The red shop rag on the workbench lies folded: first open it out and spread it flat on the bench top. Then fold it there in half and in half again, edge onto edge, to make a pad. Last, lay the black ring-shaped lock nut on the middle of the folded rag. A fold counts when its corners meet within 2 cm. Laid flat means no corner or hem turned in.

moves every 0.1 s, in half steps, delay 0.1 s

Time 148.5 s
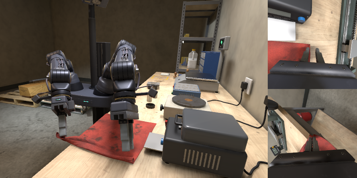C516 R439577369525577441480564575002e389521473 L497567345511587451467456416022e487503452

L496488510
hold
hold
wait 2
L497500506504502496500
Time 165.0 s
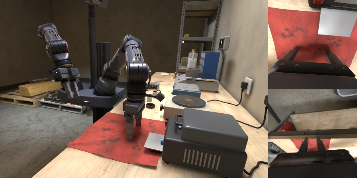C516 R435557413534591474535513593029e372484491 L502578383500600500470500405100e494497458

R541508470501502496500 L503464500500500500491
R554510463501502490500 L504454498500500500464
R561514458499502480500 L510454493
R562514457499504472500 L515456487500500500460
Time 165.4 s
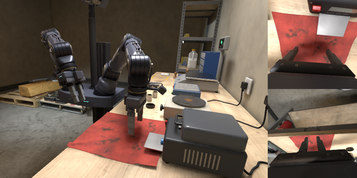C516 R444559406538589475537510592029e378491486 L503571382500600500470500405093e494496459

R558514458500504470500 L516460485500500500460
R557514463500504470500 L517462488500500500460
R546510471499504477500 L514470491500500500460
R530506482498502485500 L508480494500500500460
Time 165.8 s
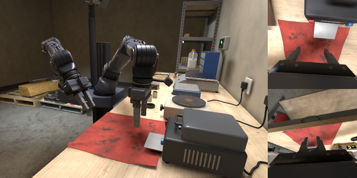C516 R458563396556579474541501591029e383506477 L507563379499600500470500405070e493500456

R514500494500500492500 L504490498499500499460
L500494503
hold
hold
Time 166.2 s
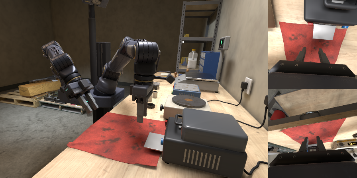C516 R460563395559577474541500591029e383508476 L508562378500600500470500405030e493500455

hold
hold
R504506498 L503508503498500496500
R513516495 L507520501497500489500
R521528492499500499500 L510532498494500483500
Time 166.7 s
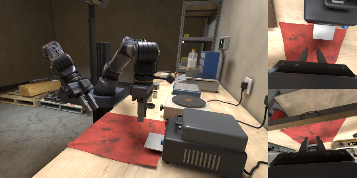C516 R461564394559577474541500591029e385511476 L509563378502600499470500405030e492499456

R525532488 L511540497492500479500
R524532486 L510540498494500480500
R518530489499500499500 L508536500494500483500
R511528494 L507530501497500489500
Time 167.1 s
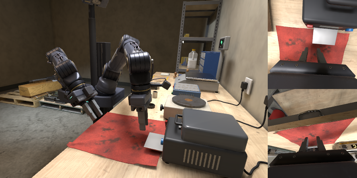C516 R466571391559576473541500591029e391521474 L511572377516599495470500405030e491497456

R506526500 L504526501
R503524503 L501526501
R500522503 L503522503499500499500
R497512503 L502512504
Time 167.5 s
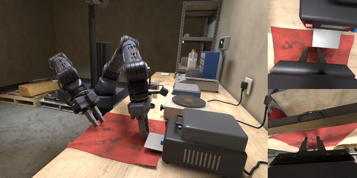C516 R468577390559576473541500591029e393525473 L512578377519598494470500405030e491499455

L500504503
hold
R499502504500500500490 L500504503501500501490
R499502504500500500490 L500504503500500500490
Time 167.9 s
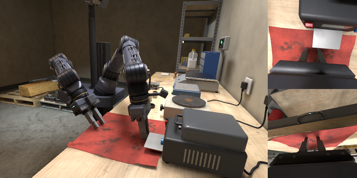C516 R467577390560575473541500591029e392525473 L512578377520598493470500405030e491499455

R499502504500500500490 L500504503500500500490
L500504503500500500490
R497502503501500501490 L500504503500500500490
R497502503501500501491 L500504503500500500490
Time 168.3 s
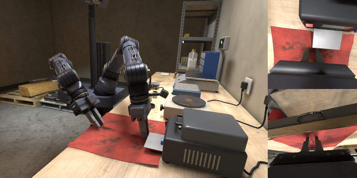C516 R468577390560575473541500591018e392525473 L512578377519598493470499405013e491499455

R497502503500500500495 L497504503500500500495
R499502504500500500495 L497504503501500499495
hold
hold
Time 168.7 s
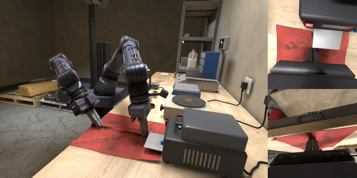C516 R468577390560575473541500591002e392525473 L512578376520598494470500405002e491499455

L500504503
hold
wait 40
R494492519 L496492519
R490478534 L491480533
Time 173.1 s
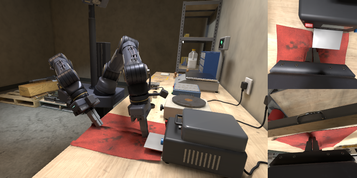C516 R468577390560575473541500591002e392525473 L512578377520598494470500405002e491499455

R486462544 L489464544
R486450547 L488450546
R489436536 L490434534
R492422526 L492422526
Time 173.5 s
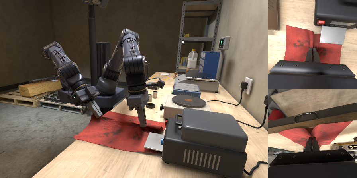C516 R465567399560575473542500591002e384507477 L510568386520598494470500405002e491488464

R495416528 L495416528
R499422540 L500420538
R505432556 L505432556
R508448570 L508450570
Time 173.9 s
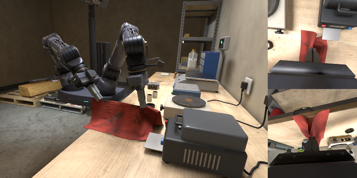C516 R465551407560575473541500591002e381495484 L510552394520598494470500405002e490479474

R510458580 L511458579
R512464582 L510462580
R511466579 L511466579
R510468577 L511468576
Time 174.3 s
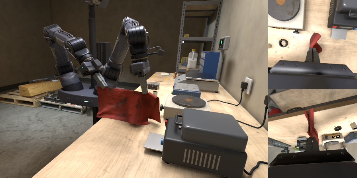C516 R468544422560575473542500591002e379485492 L512545408520598494470500405002e491472486

R508474562 L508472562
R506480546 L506478546
R502488524 L504488525
L500496508500500500500
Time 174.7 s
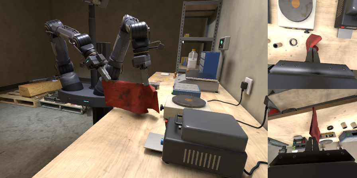C516 R469539434560575473542500591002e377476500 L514540420520598494470500405002e490467500

hold
hold
R499498504
hold
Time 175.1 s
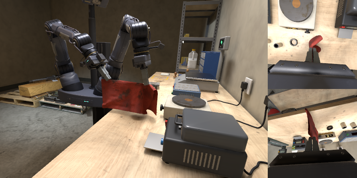C516 R469539434560575473541500591002e377476500 L514540420520598494470500405002e490467500

hold
hold
hold
hold
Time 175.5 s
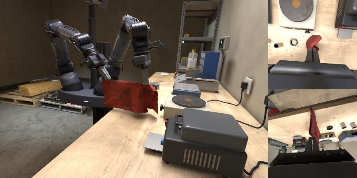C516 R469539434560575473541500591002e377476500 L514540420520598494470500405002e490467500

hold
hold
hold
hold
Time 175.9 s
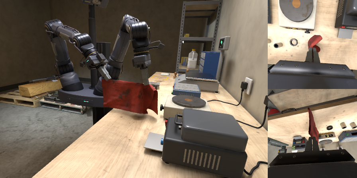C516 R469539434560575473541500591002e377476500 L514540420520598494470500405002e490467500

hold
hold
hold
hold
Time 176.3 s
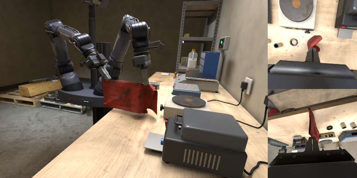C516 R469539434560575473541500591002e377476500 L514540420520598494470500405002e490467500

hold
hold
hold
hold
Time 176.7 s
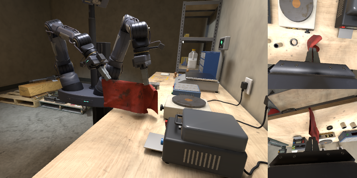C516 R469539434560575473541500591002e377476500 L514540420520598494470500405002e490467500

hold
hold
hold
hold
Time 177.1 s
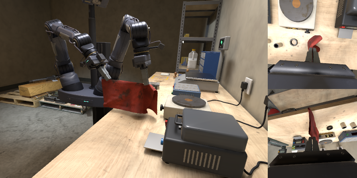C516 R469539434560575473541500591002e377476500 L514540420520598494470500405002e490467500

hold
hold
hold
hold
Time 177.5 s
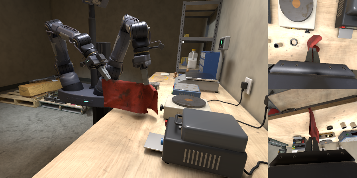C516 R469539434560575473541500591002e377476500 L514540420520598494470500405002e490467500

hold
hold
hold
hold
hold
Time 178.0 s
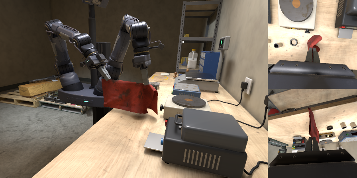C516 R469539434560575473541500591002e377476500 L514540420520598494470500405002e490467500

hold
R497490503502500504500 L499496504500496497500
R499480501502500510500 L497492503498490496500
R500468503503500514500 L497490503498482493500
R503460503505500515500 L497488503500476489500
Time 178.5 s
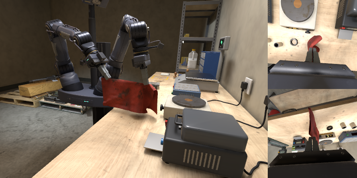C516 R469537434557578474541500591002e379476501 L514539420521597494473500404002e490466500

R501452501506500520500 L496486504499472486500
R500450500505500521500 L494484503498472487500
R500452503505500521500 L496484504498474487500
R502456504505500518500 L496486504498476487500
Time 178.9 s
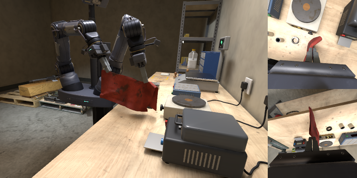C516 R470526434545587478541502591002e389479502 L514537420531595499495501400002e489467498

R500468503505500513500 L497490503498482490500
R499478501503500508500 L497494503500486494500
R497488503500500506500 L499496501
R499494504500500503500
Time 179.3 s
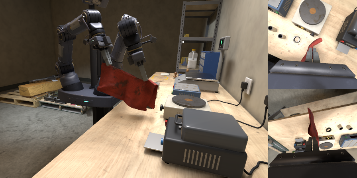C516 R471520433537591480541503591002e395483500 L513535421537593503508500400002e488467496

hold
R497498503
hold
hold
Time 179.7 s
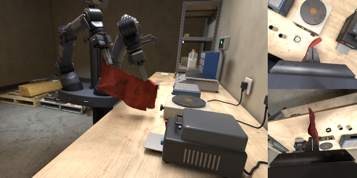C516 R471520434536591480541503591002e396483500 L513535420537593503508500400002e488467496

hold
hold
hold
hold
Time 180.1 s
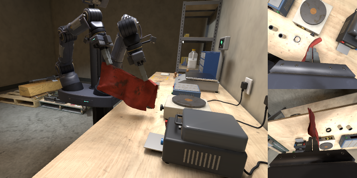C516 R471520433536591480541503591002e396483500 L513535420537593503508500400002e488467496

R501514501498500496500 L506508500
R506532497497500492500 L510520495
R503546491495500490500 L510528490
R497550486497500489500 L504532484500502500500
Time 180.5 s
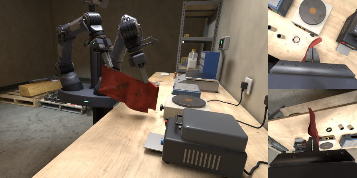C516 R472526432540589479541503591002e392482500 L515539419537593503508500400002e489468494

R484552482497500489500 L489532479499506501500
R471550478495500487500 L476530475499508504500
R468548476495500487500e464496489 L472528474499508504500
R469550471497500489500 L472532471499510504500
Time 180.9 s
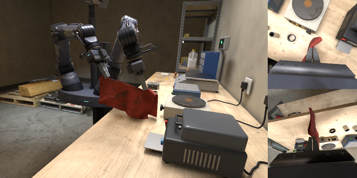C516 R467538427548584476541502591002e385481498 L511546413535594501503500400002e489470489

R473556464497500492500 L476540464500512506500
R477562460498500493500 L480546457500514506500
R481564455498500493500 L483552454500514506500
R483562454498500493500 L484552455499514507500
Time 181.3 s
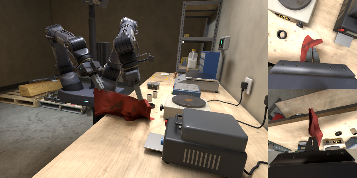C516 R463549419553581476541501591002e381484492 L507555405531595499494501400002e489473482

R481562453495500493500 L486552454500516508500
R481564453495500493500 L484552452500516508500
R481564453498500493500 L481552453500516508500
R481562455498500493500 L483552454499514507500
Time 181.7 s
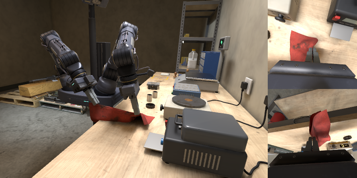C516 R459565407557578474541500591002e378497481 L503568393524597496481501402002e490482469

R483558457497500494500 L484548455500514506500
R484548458498502496500 L486540459500514506500
R486528465 L487522464499512504500
R488510472499500499500 L489506471499508501500
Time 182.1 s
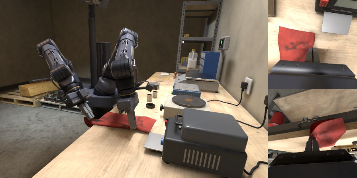C516 R456576398559576473542499591002e377508475 L501577384520598494472500404002e490491461

R492498485 L492498485
R496498496
hold
hold
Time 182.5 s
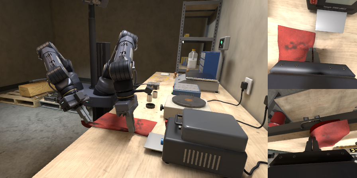C516 R455576395560575473541500591002e377510474 L500577382519598494470500405002e489492459

hold
hold
R500480508499500501500 L500484506499500499500
R502462513497500503500 L502470510498498496500
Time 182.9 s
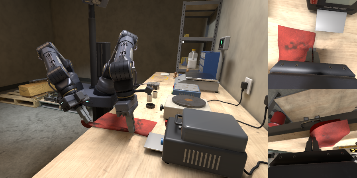C516 R455576395560576473542500591002e377510474 L500577382519598494470500405002e489492459

R502444515497500506500 L502456515498494493500
R503432517497500506500 L502448518498494493500
R506426517496500507500 L505442518498492493500
R506428517496500507500 L503444517498492493500
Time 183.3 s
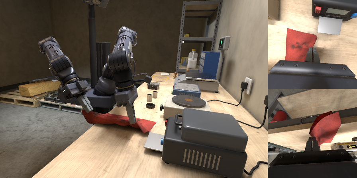C516 R456561398556577471541504591002e379501479 L501566385525597493475500403002e488486464

R505426513496500507500 L502444513498492493500
R503424508496500507500 L502444510498492493500
R503426506495502509500 L500444506500490494500
R504426504495502509500 L502446504500490494500
